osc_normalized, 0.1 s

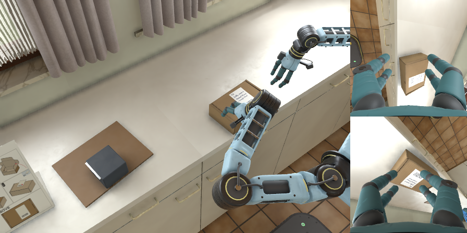R 518 -79 184, 20 28 -94, -68 73 7, 45, tips 19 -30 132, 19 31 131, -19 32 132, -19 -31 131. L 446 225 190, 50 4 -87, 86 6 50, 75, tips 18 46 131, 19 -46 131, -19 -46 131, -19 45 131. Base. Camera -76 809 1119, 55 -34 -76, -57 -82 -5

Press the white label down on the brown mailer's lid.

[0.069, 0.099, -0.025, 0.050, -0.009, 0.076, 0.52, 0.000, 0.000, 0.000, 0.000, 0.000, 0.000, 0.000, 0.000, 0.000, 0.000, 0.000, 0.000, 0.000, 0.000, 0.000, 0.000, 0.000, 0.000, -0.35, 0.000, 0.000, 0.000, 0.000, 0.000, 0.000, 0.000, 0.000, 0.000, 0.000, 0.000, 0.000, 0.000, 0.000, 0.000]
